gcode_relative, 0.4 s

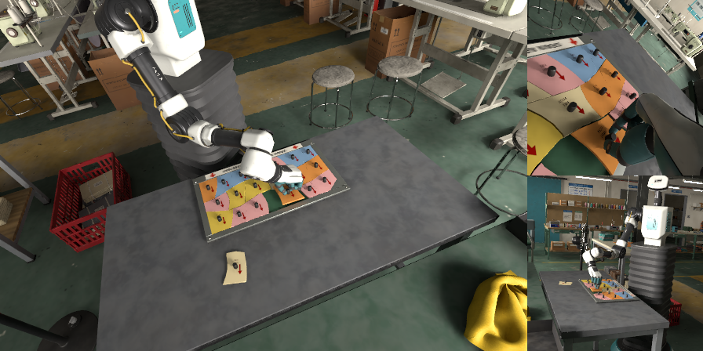R 507 -184 43, 0 0 -100, 44 90 0, 3, tips 15 33 124, 16 57 126, 6 45 65, -10 41 58, -22 41 53. Base. Camera 808 -686 737, -43 55 -72, 86 50 -13

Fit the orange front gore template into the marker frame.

G91 G1 X0.0 Y-1.2 Z-7.8 A0.5 B-0.4 C0.8 S0.0
